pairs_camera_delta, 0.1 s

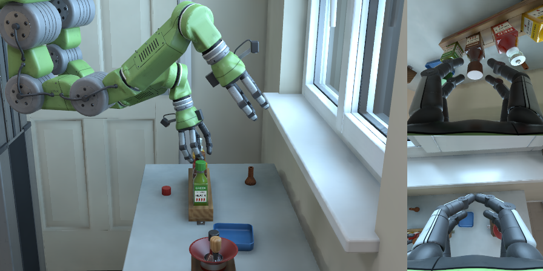R 127 -64 1191, 61 75 25, 0 32 -95, 0, tips 18 -6 146, 18 7 145, -18 24 146, -18 -24 146. L -12 58 1548, 30 94 18, 38 -29 88, 42, tips 18 29 147, 18 -29 147, -18 -29 147, -18 29 146. Base. Camera 719, 1 -95 -32

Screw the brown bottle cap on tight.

R: position x=+0 y=+0 z=+0 thumb thumb_x=+0 thumb_y=+2 thumb_z=-1 index index_x=+0 index_y=-2 index_z=-1 middle middle_x=+0 middle_y=+0 middle_z=+0 ring ring_x=+0 ring_y=+0 ring_z=+0 | L: position x=+0 y=+0 z=+0 rotation rx=+0.0 ry=-1.6 rz=-0.8 grip=-1 thumb thumb_x=+0 thumb_y=+0 thumb_z=+0 index index_x=+0 index_y=+0 index_z=+0 middle middle_x=+0 middle_y=-1 middle_z=+1 ring ring_x=+0 ring_y=+0 ring_z=+0 | base forward=+0 left=+0 turn_left=+0.0
